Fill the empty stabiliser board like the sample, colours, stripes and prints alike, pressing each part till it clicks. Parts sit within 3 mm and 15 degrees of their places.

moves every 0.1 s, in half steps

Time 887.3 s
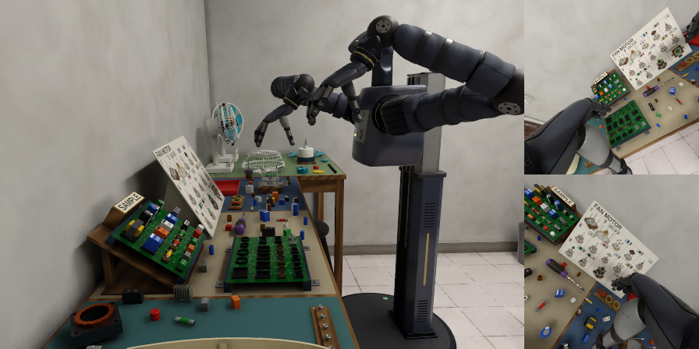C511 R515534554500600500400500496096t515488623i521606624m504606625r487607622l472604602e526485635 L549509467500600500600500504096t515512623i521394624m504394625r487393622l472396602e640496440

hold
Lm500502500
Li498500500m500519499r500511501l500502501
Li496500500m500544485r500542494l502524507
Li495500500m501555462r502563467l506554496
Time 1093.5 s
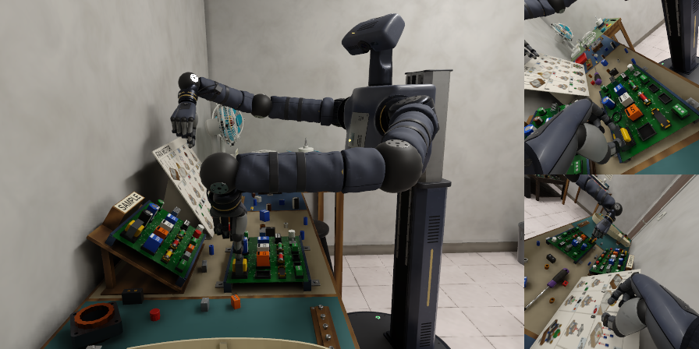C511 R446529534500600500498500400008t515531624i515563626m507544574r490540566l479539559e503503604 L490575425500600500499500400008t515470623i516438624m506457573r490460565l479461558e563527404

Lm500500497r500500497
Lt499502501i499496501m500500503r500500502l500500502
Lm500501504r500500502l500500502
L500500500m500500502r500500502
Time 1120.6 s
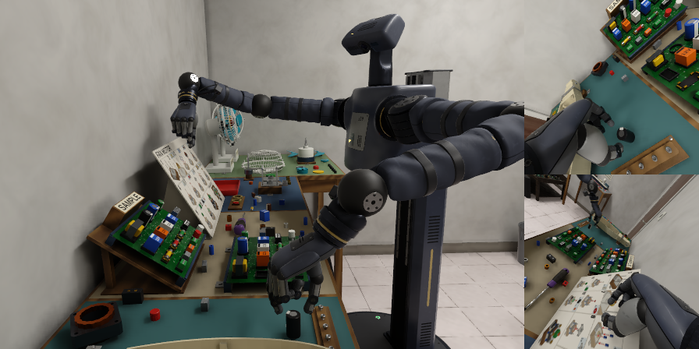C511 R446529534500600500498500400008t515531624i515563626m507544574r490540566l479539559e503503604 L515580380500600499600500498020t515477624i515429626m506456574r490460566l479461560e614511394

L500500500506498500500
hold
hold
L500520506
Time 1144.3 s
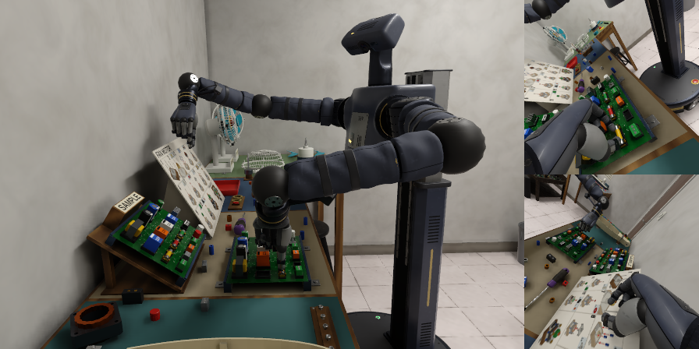C511 R445530534500600500498500400008t515531624i515563626m507544574r490540566l479539559e503503604 L511581424500600500501500400005t516468624i516439625m506457572r490460564l479461558e584517395

L488464492500472500500m500500502r500500502
L480468488500466500500m500500502l500500502
L471478484500466500500
L466486480500466500500
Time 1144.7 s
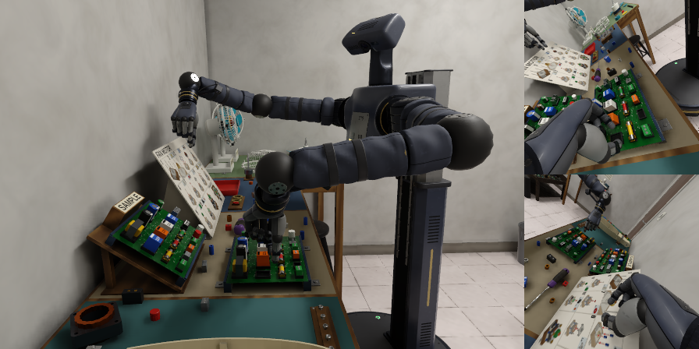C511 R446529534500600500498500400008t515531624i515563626m507544574r490540566l479539559e503503604 L507575421501600500526500403011t515471624i515435625m507457575r490460565l479461560e586516395

L466490480500464500500
L466492480499464502500
L466494480499466502500
L466496480500466500500
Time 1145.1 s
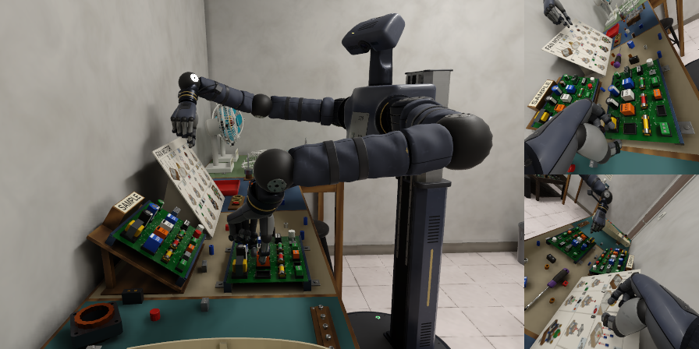C511 R446529534500600500498500400008t515531624i515563626m507544574r490540566l479539559e503503604 L499573416501600500551500414011t515471624i515435625m507457575r490460566l479461560e586515395

L466498480500466500500e492492500
L464500479499466502500
L464500479499466502500
L466502480500466500500
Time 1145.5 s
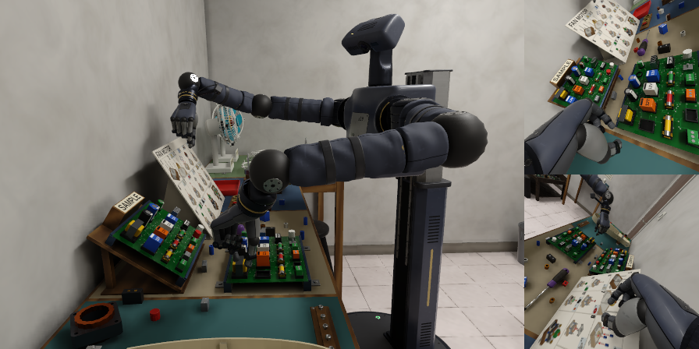C511 R446529534500600500498500400008t515531624i515563626m507544574r490540566l479539559e503503604 L491573411500600500572500430011t515471624i515435625m507457575r490460566l479461560e584514395

L466502480500464500500
L466502480499464502500
L466504480499466502500
L468508480500466500500
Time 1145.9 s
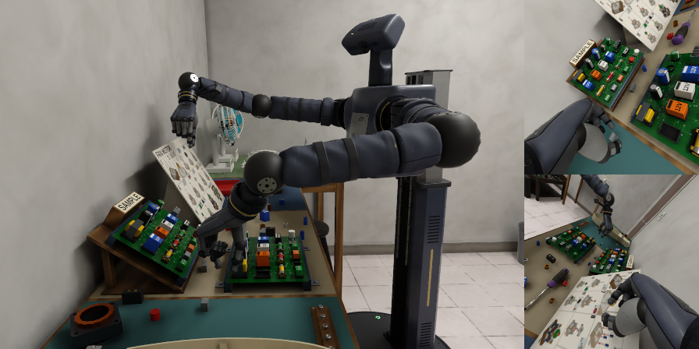C511 R446529534500600500498500400008t515531624i515563626m507544574r490540566l479539559e503503604 L484574407500600501586500449011t515471624i515435625m507457575r490460566l479461560e582515396

L468510480500466500500
L468514482498466499500
L470518483498466501500
L473524484499466502500e486496504
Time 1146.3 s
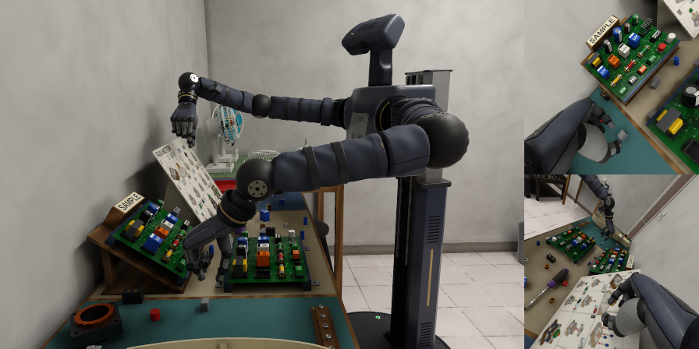C511 R446529534500600500498500400008t515531624i515563626m507544574r490540566l479539559e503503604 L477578403500600500597500477011t515471624i515435625m507457575r490460566l479461560e578515397

L479530488500466500500e484496506
L486532492500466500500e486500504
L493532496500470500500
L498520499500482500500
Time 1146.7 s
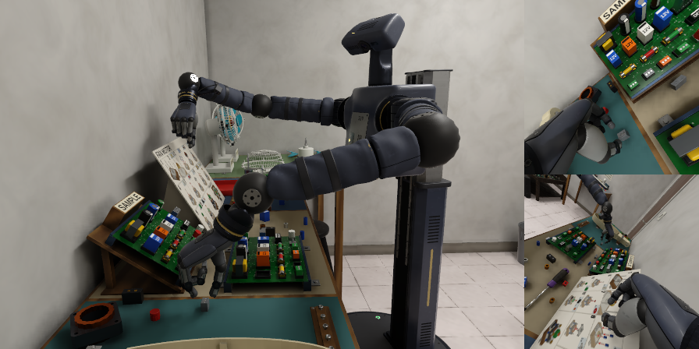C511 R446529534500600500498500400008t515531624i515563626m507544574r490540566l479539559e503503604 L474585401500600501600500500011t515471624i515435625m507457575r490460566l479461560e575515398

hold
hold
hold
L501514504498500499500
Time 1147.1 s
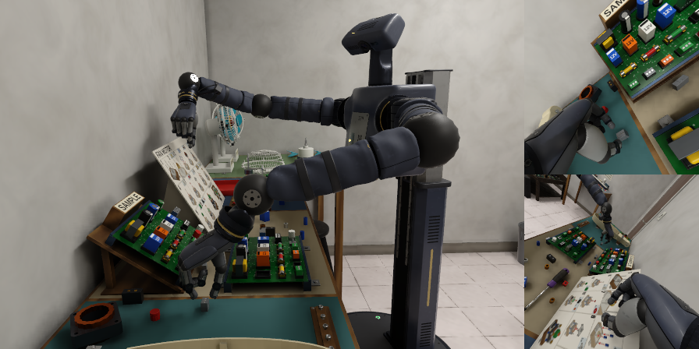C511 R446529534500600500498500400008t515531624i515563626m507544574r490540566l479539559e503503604 L474585401500600500600500501011t515471624i515435625m507457575r490460566l479461560e574515398

L502528509t500496500i500503500
L502526509
L501512504499500502500t500496500i500504500
L500504500t500496500i500504500
